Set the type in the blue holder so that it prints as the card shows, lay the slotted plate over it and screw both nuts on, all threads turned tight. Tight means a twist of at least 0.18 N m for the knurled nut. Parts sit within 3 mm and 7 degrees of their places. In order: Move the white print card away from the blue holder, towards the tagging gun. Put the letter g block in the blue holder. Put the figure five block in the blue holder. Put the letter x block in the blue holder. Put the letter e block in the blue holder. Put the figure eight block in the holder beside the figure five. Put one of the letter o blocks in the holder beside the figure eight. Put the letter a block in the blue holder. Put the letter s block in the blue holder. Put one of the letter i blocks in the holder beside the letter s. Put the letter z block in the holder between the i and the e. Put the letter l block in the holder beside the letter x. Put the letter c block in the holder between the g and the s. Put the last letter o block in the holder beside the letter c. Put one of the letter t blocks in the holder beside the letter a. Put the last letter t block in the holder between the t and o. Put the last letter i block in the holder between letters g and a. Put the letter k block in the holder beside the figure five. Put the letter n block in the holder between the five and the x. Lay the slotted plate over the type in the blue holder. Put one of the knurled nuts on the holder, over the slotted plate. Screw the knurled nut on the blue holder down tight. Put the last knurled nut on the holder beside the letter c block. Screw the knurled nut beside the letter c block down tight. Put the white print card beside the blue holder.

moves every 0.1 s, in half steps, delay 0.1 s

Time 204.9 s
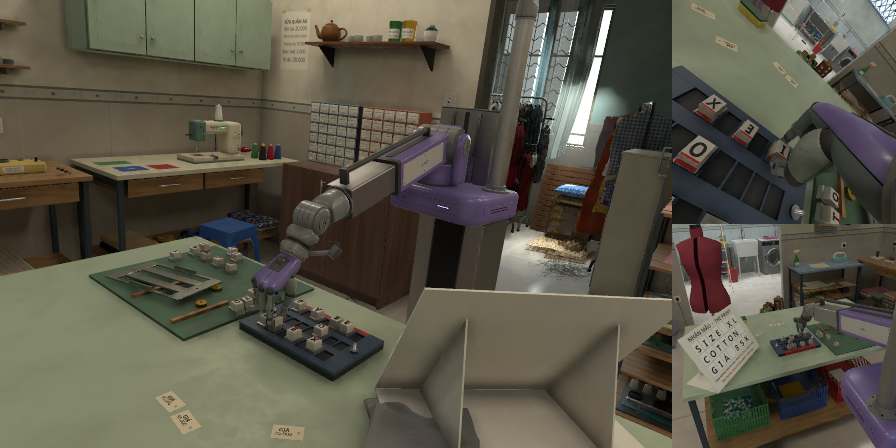C516 R478617473500600501437501423004t515530622i516564622m507533576r492529569l483531561e506562517

R500504503
R500504503
R500502503
R500500503
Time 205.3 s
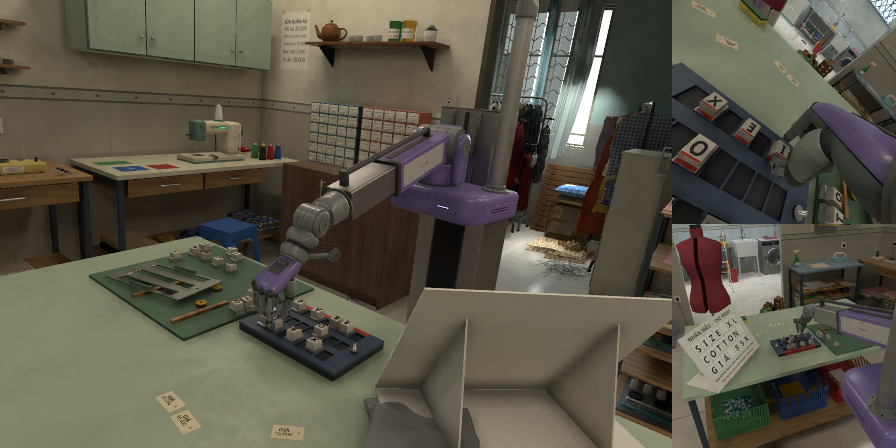C516 R478619473500600501437501423004t515530622i516564622m507533576r492529569l483531561e506563517

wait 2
Rt500503500i500498500r500500499
Rt500499500i500499500r500500499
Ri500501500r499500500
Rr499500500
Rt500499500i500501500r500500499
Rt500498500i500502500r500500499
